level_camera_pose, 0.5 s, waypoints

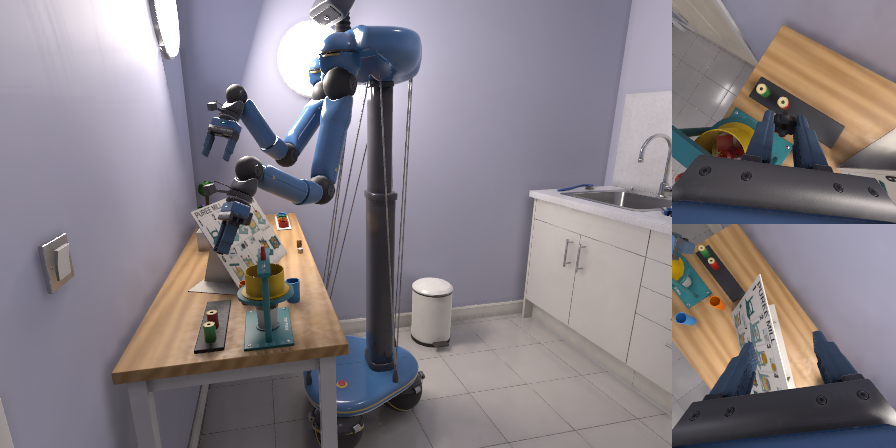R -409 102 1355, -29 87 -39, -94 -18 29, 70. L -304 316 982, -30 86 -41, -55 19 81, 26. Base. Camera 526, -1 25 97, 100 2 0
R398526589471587461406482529070 L424579495470586459445519581026 B500500500

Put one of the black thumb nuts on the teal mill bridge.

R398526587471587461406482529070 L424580494470586460445519581017 B504479524
